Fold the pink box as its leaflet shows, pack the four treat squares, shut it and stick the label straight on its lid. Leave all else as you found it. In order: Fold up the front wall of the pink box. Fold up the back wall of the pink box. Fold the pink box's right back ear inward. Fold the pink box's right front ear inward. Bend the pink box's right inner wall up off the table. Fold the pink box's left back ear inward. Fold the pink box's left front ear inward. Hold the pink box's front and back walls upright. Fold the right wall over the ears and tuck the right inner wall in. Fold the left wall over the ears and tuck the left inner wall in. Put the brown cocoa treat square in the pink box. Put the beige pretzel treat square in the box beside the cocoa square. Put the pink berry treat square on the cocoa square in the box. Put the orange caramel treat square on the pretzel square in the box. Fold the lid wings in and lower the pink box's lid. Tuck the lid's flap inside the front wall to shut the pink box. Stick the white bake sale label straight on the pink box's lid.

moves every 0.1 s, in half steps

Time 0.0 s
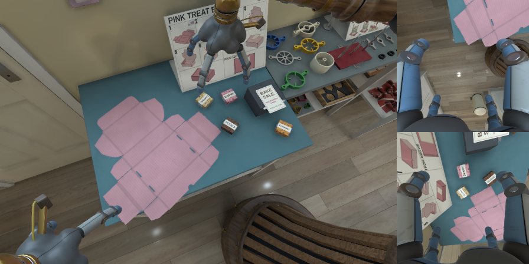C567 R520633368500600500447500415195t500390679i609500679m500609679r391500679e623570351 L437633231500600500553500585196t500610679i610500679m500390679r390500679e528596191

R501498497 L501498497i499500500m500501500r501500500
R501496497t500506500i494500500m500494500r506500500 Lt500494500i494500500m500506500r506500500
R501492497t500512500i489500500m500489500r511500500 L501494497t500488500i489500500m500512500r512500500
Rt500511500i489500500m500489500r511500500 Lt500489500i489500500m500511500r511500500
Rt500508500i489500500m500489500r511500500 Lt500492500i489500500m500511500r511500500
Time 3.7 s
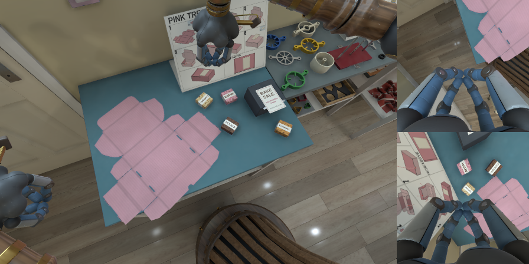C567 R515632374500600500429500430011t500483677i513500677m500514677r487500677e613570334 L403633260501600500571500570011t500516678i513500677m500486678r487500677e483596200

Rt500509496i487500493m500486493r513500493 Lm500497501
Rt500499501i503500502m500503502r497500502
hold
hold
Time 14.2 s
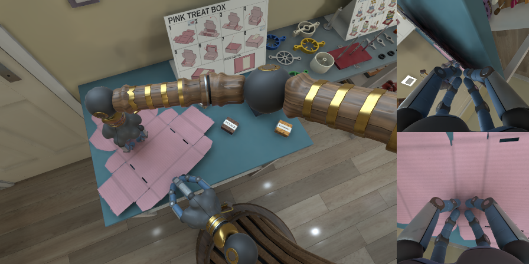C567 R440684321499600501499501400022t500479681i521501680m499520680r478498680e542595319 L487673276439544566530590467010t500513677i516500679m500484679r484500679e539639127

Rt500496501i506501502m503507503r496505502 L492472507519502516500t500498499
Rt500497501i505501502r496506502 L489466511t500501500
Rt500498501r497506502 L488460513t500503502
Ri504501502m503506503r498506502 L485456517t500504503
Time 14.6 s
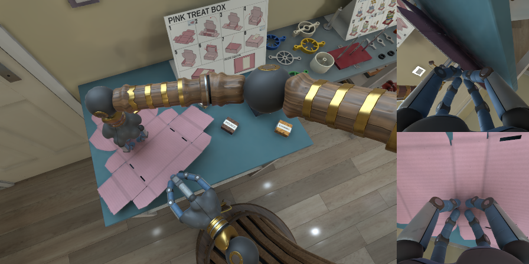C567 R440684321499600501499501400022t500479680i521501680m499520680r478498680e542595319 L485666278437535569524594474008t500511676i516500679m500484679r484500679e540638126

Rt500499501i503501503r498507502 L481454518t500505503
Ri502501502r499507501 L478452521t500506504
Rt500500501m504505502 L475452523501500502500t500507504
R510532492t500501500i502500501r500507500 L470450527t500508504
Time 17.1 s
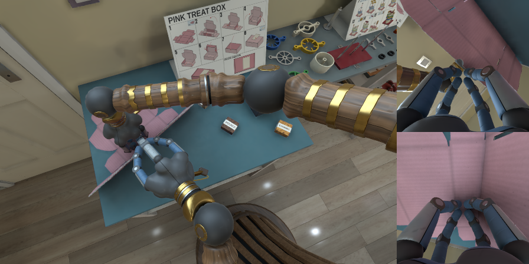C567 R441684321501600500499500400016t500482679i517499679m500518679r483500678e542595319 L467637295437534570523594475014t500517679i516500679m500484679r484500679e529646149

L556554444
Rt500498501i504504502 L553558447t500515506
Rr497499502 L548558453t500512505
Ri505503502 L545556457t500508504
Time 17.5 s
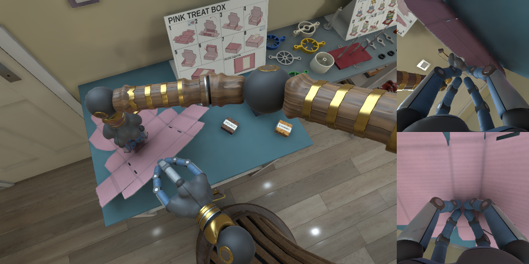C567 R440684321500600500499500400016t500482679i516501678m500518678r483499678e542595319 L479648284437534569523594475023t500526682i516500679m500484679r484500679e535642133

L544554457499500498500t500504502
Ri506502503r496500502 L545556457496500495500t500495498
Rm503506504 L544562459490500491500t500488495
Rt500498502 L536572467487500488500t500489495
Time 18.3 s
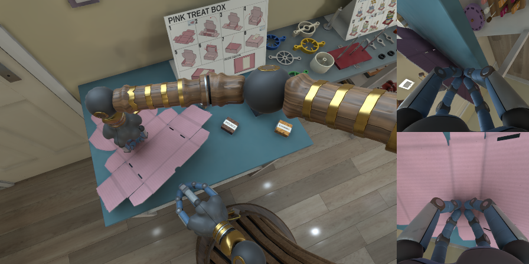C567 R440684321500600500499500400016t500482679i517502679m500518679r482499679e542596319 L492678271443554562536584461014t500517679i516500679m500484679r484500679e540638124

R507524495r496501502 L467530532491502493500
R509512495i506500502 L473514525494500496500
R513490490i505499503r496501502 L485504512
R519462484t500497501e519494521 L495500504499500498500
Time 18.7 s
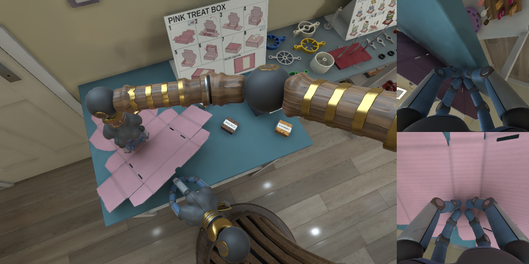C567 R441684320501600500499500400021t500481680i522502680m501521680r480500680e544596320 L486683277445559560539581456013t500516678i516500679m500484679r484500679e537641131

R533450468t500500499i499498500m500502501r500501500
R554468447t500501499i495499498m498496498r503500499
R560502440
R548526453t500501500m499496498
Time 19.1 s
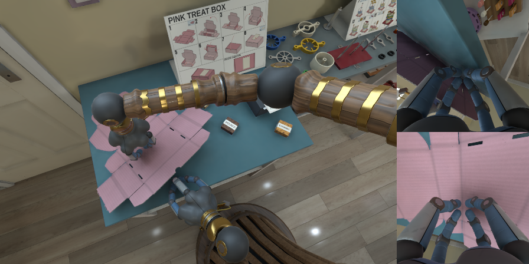C567 R450678311500600501499501400020t500481679i520500680m501521680r480500680e554600324 L486683277446559560540581456013t500516679i516500679m500484679r484500679e537641131

R530538471i498500499r501500499
R512538487
R506540493 Lt500501501
R505542496i505503503 Lm500495502
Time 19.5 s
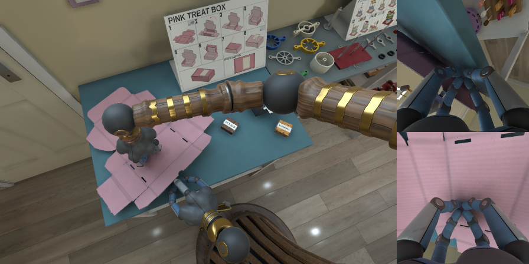C567 R454683307500600500499500400011t500482679i513497675m498513675r482500679e556604322 L486683277446559560539581456008t500516679i516500679m500488676r484500679e537640131

R504538499i507504505m503507505 L497496503t500502501m500493503
Rt500499500i508503505m503508505 L494490507m500491504
Ri508502504m502508504r499497501 L487482511503500501500m499490504
Ri508501504m502507504 L482478515504500505500t500500499m499489505
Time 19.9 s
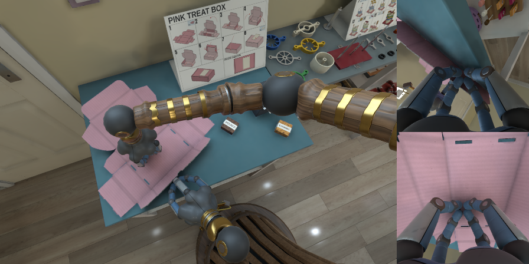C567 R454685308500600501499501400012t500484677i516500678m500515677r483502678e556604322 L485681278446558560539581457010t500518680i516500679m500488676r484500679e537641132

Rt500497502m502508504r498496502 L479478519507500506500t500499499m499489505
Rt500496502i508501504m501509504 L476480522509500507500m499489505
Ri509501504r497495502 L473484523510500509500m500489505
Rt500496503m501510505 L472486526510500509500e487506516
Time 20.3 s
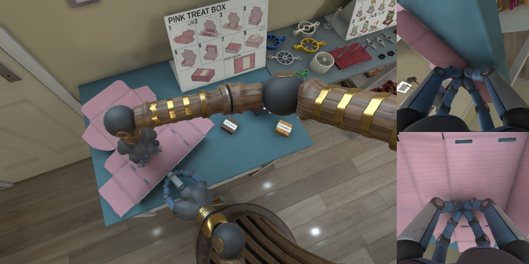C567 R454685308500600501499501400012t500483678i516500678m500516678r483502678e556605322 L481677282443552563535586461013t500517679i516500679m500485678r484500679e536642135

Rt500495503i510501505m501510505r496495503 L472490526510500509500m500490505
R505524496m501511505r496495503 L470494527510500509500m500490504
Ri511501505 L472500526509500507500
Rt500494503m501511505r495496503 L476500522509500507500m499491504
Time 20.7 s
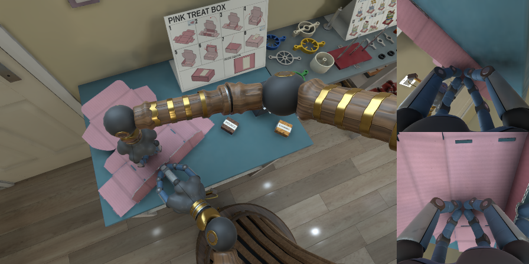C567 R454684308500600501499501400013t500483678i516500678m501516678r484500678e556604322 L475676288440544567529590468018t500517679i516500679m500480680r484500679e534643138

Rm500512505r494496503 L479500519507500508500m499497501r499500500
Rt500494503i511501505 L479502519507500506500m500505498
Rt500494503m500512505r494497503 L481506518506500504500t500501501m500507497
Ri511502505r493498503 L484506515
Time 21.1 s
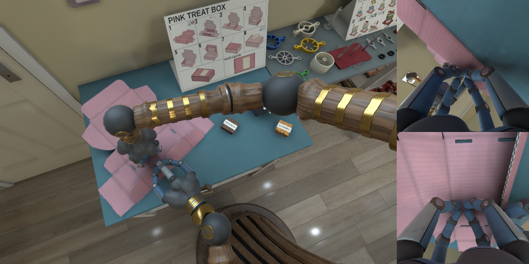C567 R454684308500600501499501400015t500483678i517500678m500517678r483499678e556604322 L471676292438538569525593472016t500515677i516500679m500480680r483500679e533644141

Rt500494503 L488506509t500503502
Ri512502505 L491504505t500505503m500502499
Rt500493503r492498503 Lt500507504
Rt500493504m500512506
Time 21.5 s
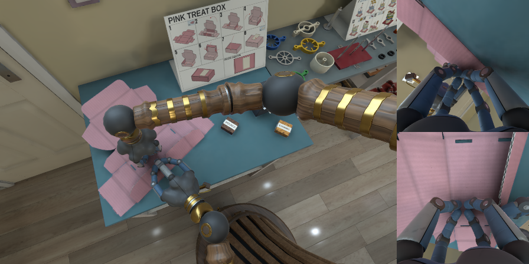C567 R454684308500600501499501400015t500482678i517500678m500517678r483499678e556604322 L470676293438537569525593473010t500512676i516500679m500483679r483500679e533644142

Rm500513506r492499504 Lt500509505
Ri512502506 Lt500510505
Rr493500504 L496502501t500510505
Rt500492503 L502498499t500511505
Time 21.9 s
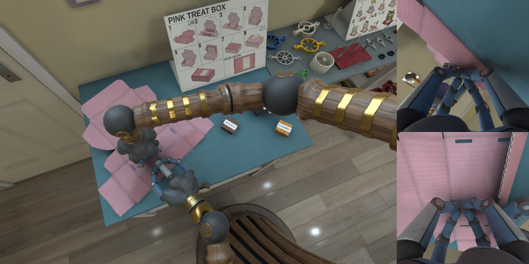C567 R454684308500600501499501400016t500482679i518500679m500518679r482498679e556604322 L470676293438537569525593473011t500513677i516500679m500483679r483500679e533644142

Rr493501503 L510498494497500497500t500511506
Ri512502505m500513505 L518502485491500493500t500511505
Rr493502503 L527502477487500490500
L533502470487500490500
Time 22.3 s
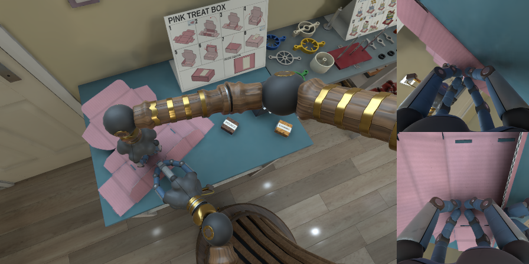C567 R454684308500600500499500400017t500481679i518500679m500519679r482498679e556604322 L473676290439543567529590468019t500521681i516500679m500483679r483500679e534643140

L536506467489500489500t500504502
Ri512501505r493502503 L536512465489500487500t500498499
Rr493503503 L522502463484500487500t500493497
L494478464481500484500t500493497m501511496
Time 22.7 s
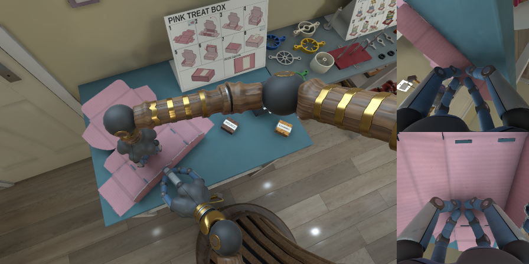C567 R454684308500600500499500400018t500481679i518500679m500519679r482499679e556604322 L480676282443553563536585460028t500521681i516500679m502474682r483500679e535642136

Rt500494503 L468450463475498480500t500501498i506500500m499507495r494500500
L454428460471498475500t500509499i512500500m499495497r489500500
Rr493504503 L441430463472500468500t500515499i516500500m499484500r483500500
L422444475477502464500t500512500i514500501m500484502r486500501
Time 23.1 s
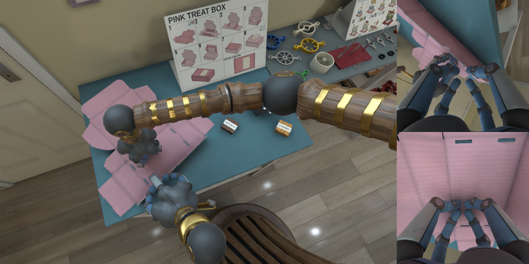C567 R454684308500600500499500400018t500481679i518500679m500519679r481499679e556604322 L470664274454573551550568447032t500528679i526500678m500476677r474500678e532644144

Rm500512506r493504504 L405460488486502463500t500507500
L396474497492502462500i504500500m500495500
Rm500511506 L393484505494502462500r499500500
Ri512500505 L392488510497500460500
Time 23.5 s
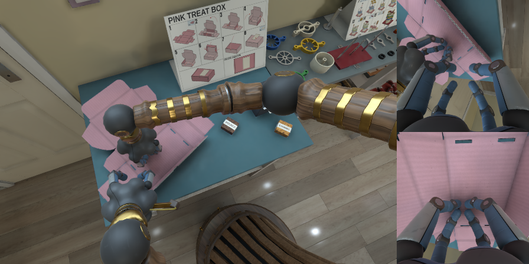C567 R454684308500600500499500400018t500481679i519500679m500519679r482499679e556604322 L449658273477586545565548441050t500534679i535500679m500465679r465500679e519647167

R507522495r493504503 L392492516501498459500
R507510495t500495503i511500505e498498501 L394500524505494457500
R510492494502500499500r494504503e505496509 L400508535509490458500
R519466493503500503500t500497502i508500504m500511504e521498515 L407516542515486456500
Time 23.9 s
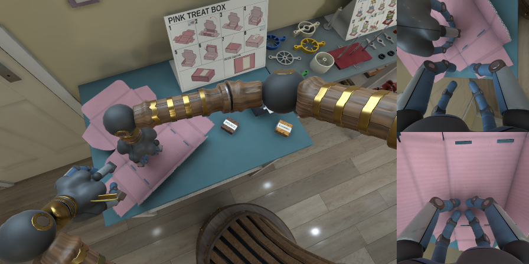C567 R454683307500600501499501400026t500477682i525501682m500523682r477503681e557604323 L427659279504588548579526445050t500535679i535500679m500465678r465500679e498643188

R537460490507498512500t500502499m500507502r502499499e556524511 L418522549518484457500
R563478486512496521500t500505497i493500497m500495497r505497497e601564489 L427528554520482458500
R581502482514496525500i490500495m500490495r505497497e623586469 L434532556521480460500
R576512486514498525500e620570473 L436534557522478462500
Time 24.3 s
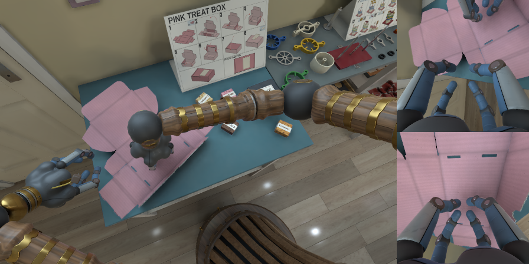C567 R465679305486599508500508400023t500480679i523500681m500524681r480501680e577616321 L410664291526575561591503458050t500535679i535500679m500465678r465500679e482634200

R558520488512498521500m500495498e591534491 L436536557520478462500
R529530493r501500500e545512500 L439536554518480463500
R509534496e509504496 L445534545516482468500
R501528497i499500500 L461528532511486479500
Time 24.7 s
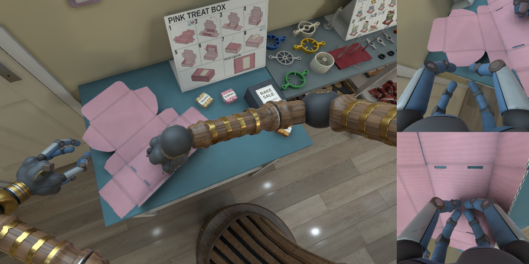C567 R472684304477596513500514401017t500481679i517499678m498517678r481500679e590621319 L397670303536556575593481469050t500535679i535500679m500465678r465500679e467624208

R502524499 L479516519506490489500
R502522499i504503503m504503502 L495510508502494495500
R503520501i506504504
Ri508505505m506506504
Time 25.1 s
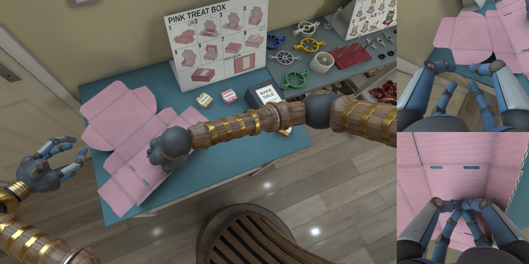C567 R472685303477596513500514401013t500481679i512496675m495514676r481500679e590621319 L394672306536551578593476472050t500535679i535500679m500465678r465500679e463620210

Ri510506506m507507504
Ri511507506m508508505
Ri512508507m509509505
Ri514508507 L507498506
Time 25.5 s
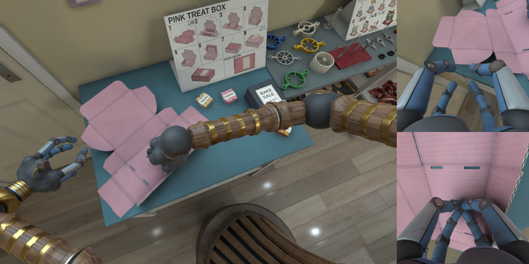C567 R472684303477596513500514401014t500481679i513497676m495515677r481500679e590621319 L394672306536551578593476473050t500535679i535500679m500465678r465500679e463620210

Ri515509508m510510506 L516498513500498500500
Ri516509508m511510506 L531498529
Ri517509508m512510506 L546500547
Ri517509508m513511506 L560498556501502502500
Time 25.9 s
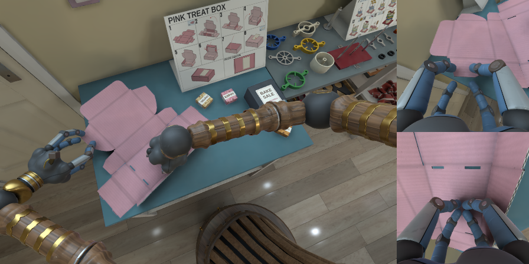C567 R472684304477596513500514401015t500481679i514498677m497516678r481500679e590621319 L402672314535552578593476473050t500535679i535500679m500465678r465500679e468622211

Ri518510508 L566496558504504505500
Ri519510508m514512506 L559486537511510513500
Ri519510508m514512505 L548476503523520521500
Ri520510508m515513505 L541470478530528527500
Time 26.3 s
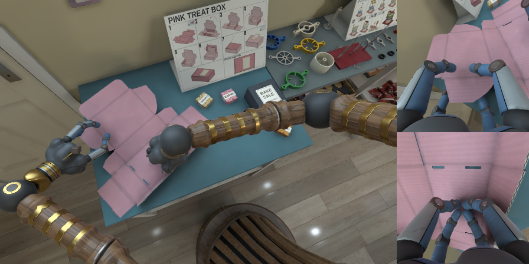C567 R472684304476596513500513401015t500481679i515499677m497516678r481500679e590621319 L414668319538547580592492461050t500535679i535500679m500465679r465500679e476627211

Ri521511508 L538470470531530529500
Ri521511508m515513505 L538474470529532530500
Ri522510508m515513505 L539480472529532530500m500501500
Ri522510508m515513505 L540488471526534528500
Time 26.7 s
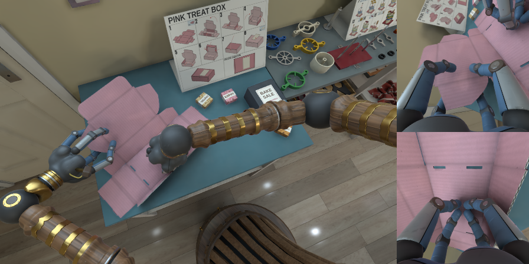C567 R472684304476596513500514401017t500481679i516500678m499518678r481500679e590621319 L422663313546540579579522443051t500535679i535500679m500464679r465500679e480631206

Rm515513505 L542494471524534529500
Ri522510509 L546502469522534530500m500502500
L546508469521534533500m501502500
L547512471519534533500
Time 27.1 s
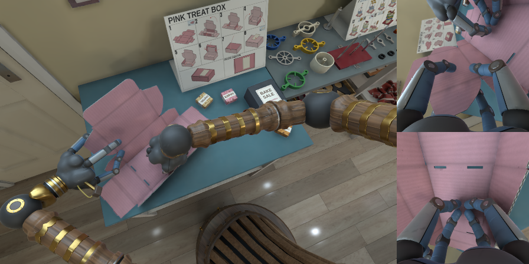C567 R472684304477596513500514401017t500481679i517501678m501518679r481500679e590621320 L432664306556539573554549432051t500535679i535500679m500464679r465500679e482633202

Ri522509509 L548518469517534532500m501503500
Rm513512505 L545520467516530530500
L545520466516524526500
Ri522508509m512512505 L546520463514518520500m501504499
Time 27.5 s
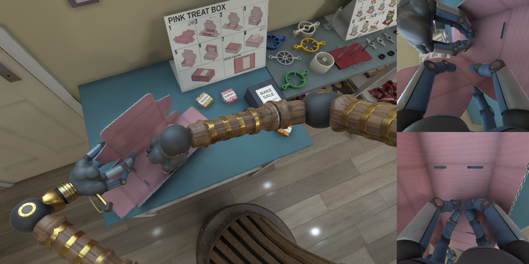C567 R472683304477596513500513401018t500481679i518501678m502519679r481500679e589621320 L442668298561543566527567431052t500535679i535500679m500464680r465499679e486637197

L543518462514514518500m501505498
Ri523507509 L539522463511510513500
Rm511512505 L536528467506506504500m500502499r501504500
L531528475m500499500
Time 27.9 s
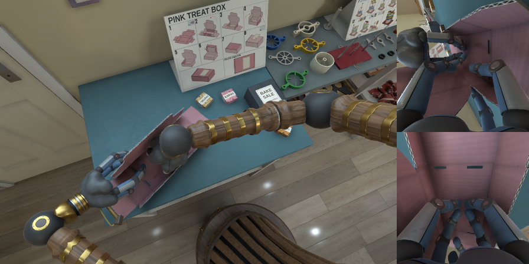C567 R473683303477596513500514401018t500481679i518501678m502519679r481500679e589621320 L449672291561544566517574435052t500535679i535500679m499463680r465493678e494641190

R500528500500500500500 L525530482r501506500
Ri523506509m510511506 L515520494494500496500m502504499
Rm509511505 L504506505493500494500m503506498r500510501
R500530500m508511505 L490488519490496491500m503507498r499511502
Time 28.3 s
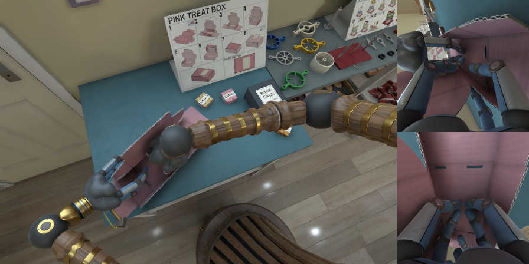C567 R473683303477596513500514401018t500481679i519501679m503519679r481500679e590621320 L450673290561543566520573434052t500535679i535500679m499464679r467493678e495642188

R500530500 L476476531485492484500r498511502
Ri522505509m507511505 L467474536481490479500r497512502
Rm506511505 L462480536479486478500m499499500r497511501e463476549
L462486534476484477500r498508500e468478545
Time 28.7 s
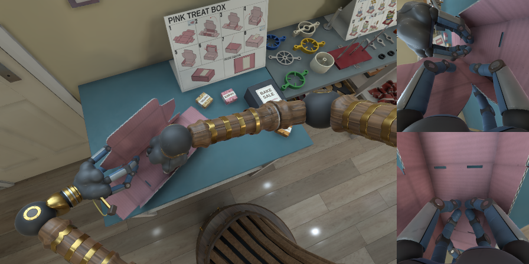C567 R473683303477597513500513401018t500481679i519501679m503519679r481500679e589620320 L443669298562544565535559427048t500535679i535500679m501467678r465505679e489638196

Rm505511505 L467492530478484476500m499498501e468478538
L462500523479484478500
Ri523504509m504511505 L455508517479484478500
Rm504511504 L445512502482486481500r500496500
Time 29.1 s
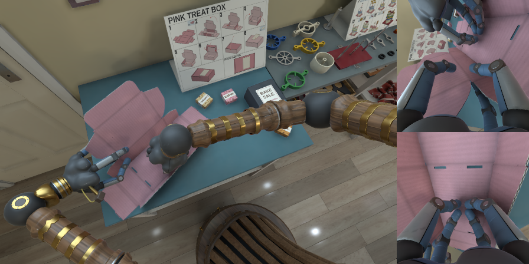C567 R473683303477597512500513401018t500481679i518501679m502519679r481500679e589621320 L434670302562543565552539424050t500535679i535500679m500465679r464508679e481633203

Rm503511504 L437510482486490486500r501493500
L432504458491494493500r501493500
Ri523503509m503511504 L429498439
Rm502510504 L434496435
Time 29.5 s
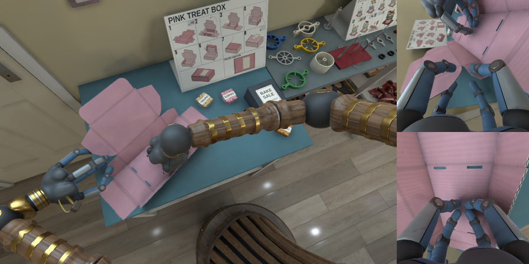C567 R473683304478597513500513401018t500481679i518501679m502519679r481500679e589621320 L419670293562543565557533425050t500535679i535500679m500465679r465501679e471627204

L443498441
Ri524502509 L457498455
L473498470
Ri524501509m501510505 L486498486
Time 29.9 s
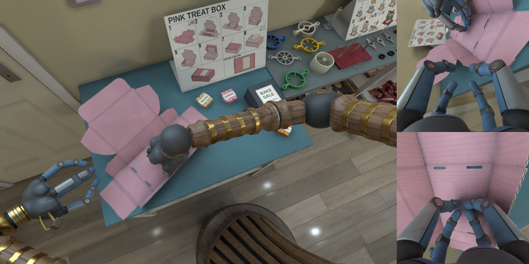C567 R473683303478597513500513401018t500481679i518501678m501519679r481500679e589621320 L411670284562543566557533425050t500535679i535500679m500465679r465501679e464625202

hold
Ri525501509 L500500500
Rm501510505
Rm500510505 Lt500501500m500499500r500499500
R498520501 L506496493497500503500t500506500i506500500m500494500r494499500
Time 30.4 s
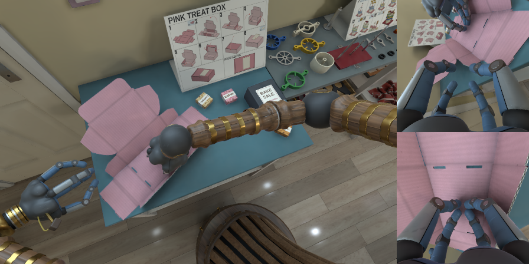C567 R473683303478597513501513401017t500481679i518500678m502518679r481500679e589621320 L410670283562544565557533424051t500535679i535500679m500465679r465500679e463624202

R499508503 L513492484495502510500t500512500i511500500m500488500r489500500
R497482503m499511505 L521486471491506521500t500515500i516500500m500484500r484500500
R497450503i524500509m498510504 L530478456487510528500t500512500i513500500m500487500r487500500
R511434522494508502500t500494500i522499504m498505499r494500500 L538474449486510531500
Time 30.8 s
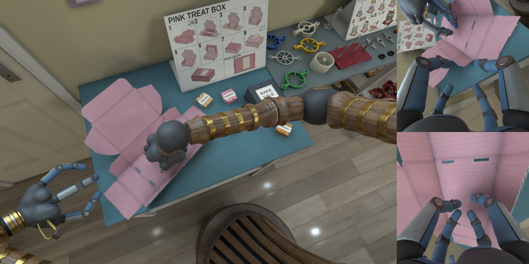C567 R472676304477597513500513401028t500481679i541502687m501528684r481500679e588619321 L414667276556559558547535419083t500552679i551500679m500449679r449500679e471631198

R533436545481522501500t500489500i500498495m499504496r489500500 L539474446484510532500e536530454
R550454568472532500500t500485500i495499492m499507496r484500500 L541476456484512532500e523526442
R558474578465536499500t500485500i497499493m500511498r484500500 L543482468483512533500e518520446
R560486584463538499500m500509499 L549488488482512531500e516514459
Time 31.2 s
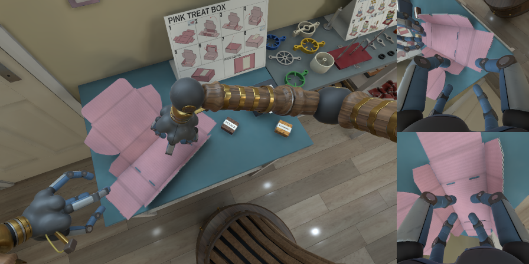C567 R483668319478598496476491403053t500463679i539500679m500536679r464500679e598620322 L423663267542579546532535412086t500553679i553500679m500447679r447500679e480637186

R561490586465538499500i502500499 L553490503480512527500e512508476
R554498589465538499500 L559494520480514527500e509504490
R542508593467536498500 L561498534479514528500e503500501
R530522594469534497500 L563502542476512526500e495498508
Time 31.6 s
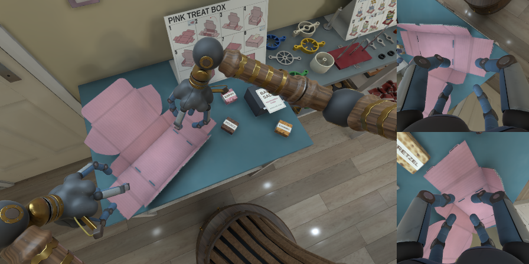C567 R493668338475594478450468419059t500461679i540500679m500540679r461500679e607621321 L435662272527592529516525405086t500553679i553500679m500447679r447500679e483639182

R515534595471532498500 L566504547476512526500e485494512
R493540582480524499500 L568510553478510526500e483490522
R472540560491512499500 L571520561478508526500
R467534536498506501500 L571532567478506521500
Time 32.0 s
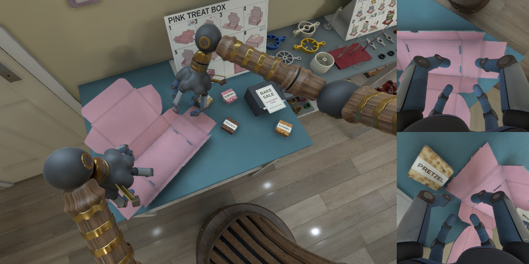C567 R490677354472591468439458433059t500460679i540500679m500540679r461500679e602618325 L450666284509599510506509401086t500553679i553500679m500447679r447500679e481638187

R473522519 L566542571479504519500
R484512508 L550558558486502514500
L530572533493500509500
R499498496 L513568512
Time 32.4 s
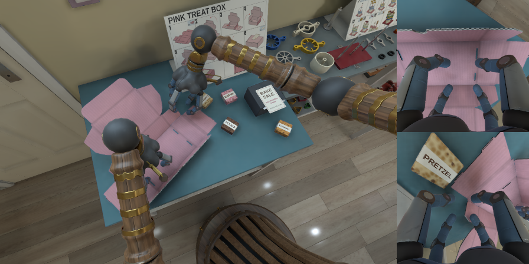C567 R488679357472591469439458433059t500460679i540500679m500540679r461500679e598616326 L459680295499600499505499400086t500553679i553500679m500447679r447500679e481635196

L504552500
L501536497t500502500i502500500m500498500r498500500
L499528496
L500526496
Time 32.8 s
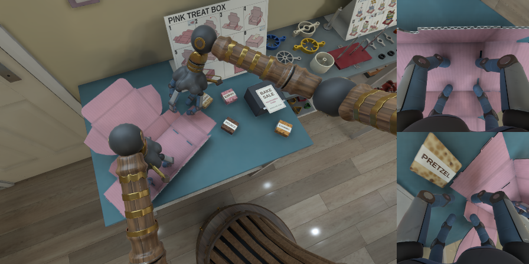C567 R488679356471591469439458433059t500460679i540500679m500540679r461500679e598616326 L459685295499600500505500400086t500553678i553500678m500447678r447500678e483636195

Li502500501m500497500r497499500
Lt500502501
L500526496i503500502m500496501r496499501
Lt500503501
Lm500495502r496499502
Lr495499502
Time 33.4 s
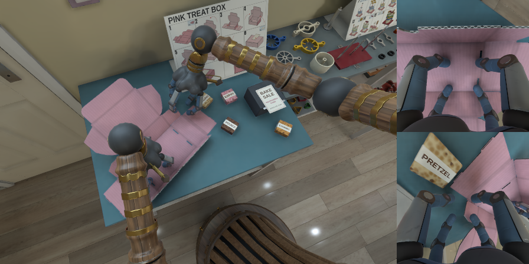C567 R488679356471591469439458433059t500461679i540500679m500540679r461500679e598616326 L459685295500600500505500400087t500553678i553500678m500447678r447500678e482636196

R497500499 Lt500503502i504500503
R496500500 Lt500504502m499494503
Lr494499503
L500526496i505500503m499493503
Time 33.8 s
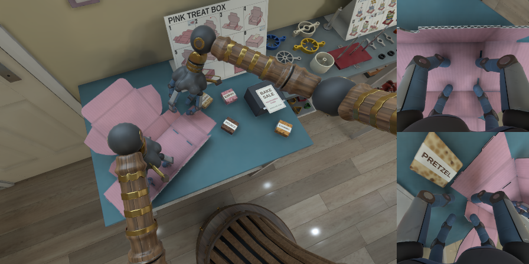C567 R487679356472591469439458433059t500460679i540500679m500540679r461500679e598616327 L459684295500600500505500400086t500554679i553500679m500448678r447501678e482636196

Lm499492502
Lt500504501i506499502r493498502
R501498497499498498500 Lt500505501m499491502
R497498493499496498500 Lr492498502
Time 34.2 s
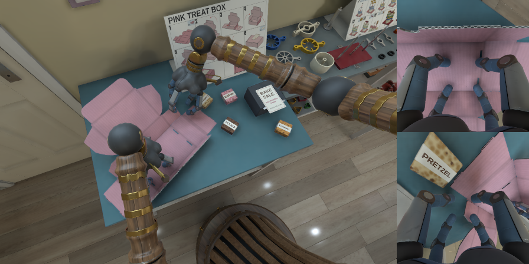C567 R487679356472591468439458433059t500460679i540500679m500540679r461500679e597616327 L459684295500600500505500400088t500554679i553501679m500446679r447501679e482636196

R479500474 Li507499502
R468500457 Li507498502r491497502
R492498452499500503500
R522498453497500503500 Li508498502m499492501
